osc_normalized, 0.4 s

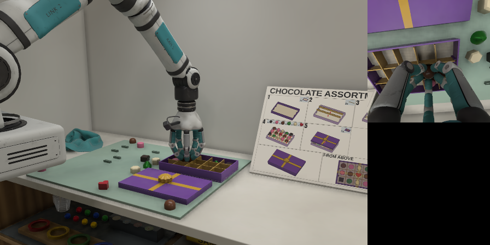R 651 -9 53, 0 0 -100, 78 63 0, 25, tips 0 -20 147, 19 -6 147, 12 17 147, -12 16 147, -19 -6 146. Base. Camera -185 -714 401, 74 64 -21, 65 -76 -1

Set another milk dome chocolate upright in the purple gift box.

[0.000, 0.003, 0.063, 0.000, 0.000, 0.000, 0.46, 0.000, -0.067, -0.001, 0.065, -0.022, -0.001, 0.040, 0.049, -0.001, -0.033, 0.056, -0.001, -0.064, -0.022, 0.005, 0.000, 0.000, 0.000]
